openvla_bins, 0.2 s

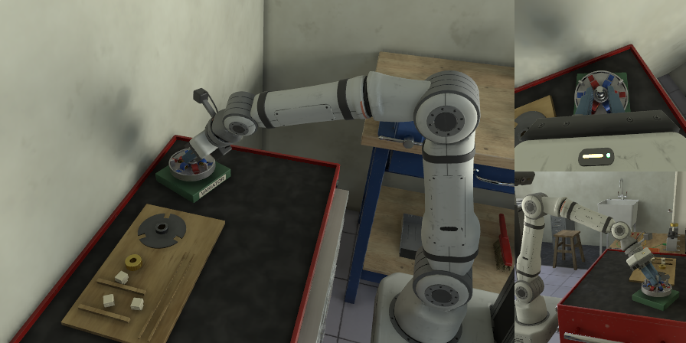R -152 -41 1067, -55 33 77, 58 -51 64, 27. Base. Camera 708, 0 -78 -62

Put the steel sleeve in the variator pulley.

134 124 120 128 128 128 62 128 128 128
